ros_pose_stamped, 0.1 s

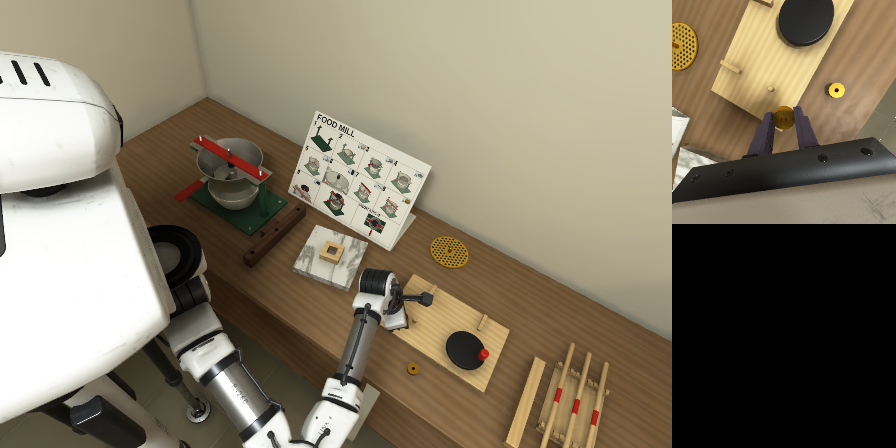R 701 -160 897, 44 -12 -89, -41 -91 -9, 27. Base. Camera 267 -420 1786, 38 52 -77, 86 -51 8
pose: {position: {x: 0.7011, y: -0.1604, z: 0.8969}, orientation: {x: 0.947, y: -0.217, z: 0.235, w: 0.007}}
gripper: {position: 0.0270}
base: {forward: 0.0000, left: 0.0000, turn_left: 0.000}

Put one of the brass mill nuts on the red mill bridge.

pose: {position: {x: 0.6895, y: -0.1061, z: 0.9095}, orientation: {x: 0.953, y: -0.140, z: 0.267, w: 0.007}}
gripper: {position: 0.0002}
base: {forward: 0.0000, left: -0.0001, turn_left: 0.000}
